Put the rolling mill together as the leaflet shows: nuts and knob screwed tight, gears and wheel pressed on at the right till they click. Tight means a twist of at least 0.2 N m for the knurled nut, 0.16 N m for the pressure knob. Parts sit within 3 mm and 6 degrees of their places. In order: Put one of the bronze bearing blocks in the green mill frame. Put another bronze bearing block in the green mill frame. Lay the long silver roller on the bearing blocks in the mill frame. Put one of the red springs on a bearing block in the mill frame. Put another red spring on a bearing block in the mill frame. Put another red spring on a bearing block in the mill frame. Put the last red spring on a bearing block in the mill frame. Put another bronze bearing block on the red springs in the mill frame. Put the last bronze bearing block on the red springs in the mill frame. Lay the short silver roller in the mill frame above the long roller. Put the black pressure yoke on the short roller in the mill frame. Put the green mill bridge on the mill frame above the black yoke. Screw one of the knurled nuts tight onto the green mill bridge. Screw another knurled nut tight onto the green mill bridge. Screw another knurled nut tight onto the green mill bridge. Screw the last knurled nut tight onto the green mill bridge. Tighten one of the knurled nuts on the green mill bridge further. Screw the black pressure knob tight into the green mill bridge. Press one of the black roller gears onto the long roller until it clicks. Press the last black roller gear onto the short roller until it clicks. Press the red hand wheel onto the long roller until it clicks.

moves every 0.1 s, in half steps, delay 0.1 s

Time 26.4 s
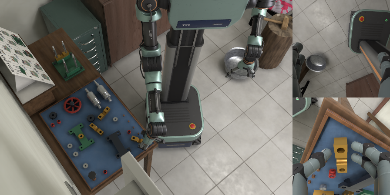C562 R507903395473596509469501405035t500474645i512525646m488526647e515816462 L646893492500600500400500494126t500575645i512426647m488426647e653789557

hold
Rt500504500i500497500m500496500
Rt500511500i500489500m500488500
Rt500511500m500488500
Rt500502500i500498500m500498500
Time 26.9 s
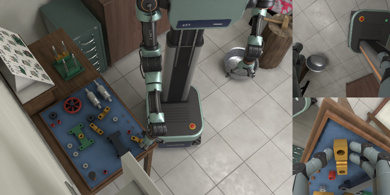C562 R507904395474596509469501405019t500481646i512518646m488518647e515816462 L646893493500600500400500494126t500575645i512426647m488426647e653789557

Rt500509496i500494498m500493497
Rt500519491i500488495m500486494
Rt500524488i500483493m500482492
Ri500483493m500481492
Rt500523489i500481492m500479491
hold
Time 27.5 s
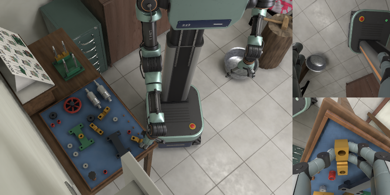C562 R507904395474596509469501405015t500484644i512516646m488517646e515816462 L646893493500600500400500494126t500575645i512426647m488426647e653789557

hold
hold
Rt500517493i500486495m500484494
R500496500t500515494i500488496m500485495
hold
hold
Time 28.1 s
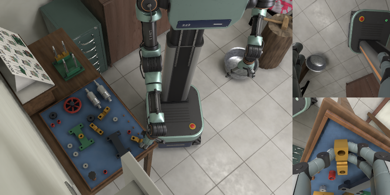C562 R507904395474596509469500405016t500483645i512516646m488517646e515816462 L646893493500600500400500494126t500575645i512426647m488426647e653789557

hold
R500482502
R498464502498498498500
R481440506498480496500
R459418509501458492500
R434408513499432490500t500518492i500487495m500484493
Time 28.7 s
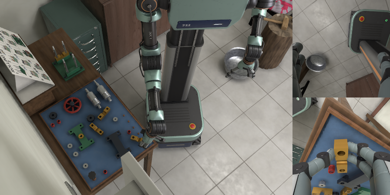C562 R506897395475597507475500403016t500483645i512516646m488517647e514818467 L646893492500600500400500494126t500575645i512426647m488426647e653789557

R416410515497412490500t500520491i500485494m500483492
R408412516497400494500t500522489i500484493m500481491
R408414514494400497500
R414422514492406501500m500481492
R422430513491416505500
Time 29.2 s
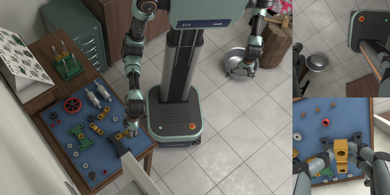C562 R485874398484598487550497414015t500483644i512515645m488516646e488819484 L646893493500600500400500494126t500575645i512426647m488426647e653789557

R428436512491422507500
R437444509491430509500
R443454510491436509500
R459476507491452507500
R471496505493468505500
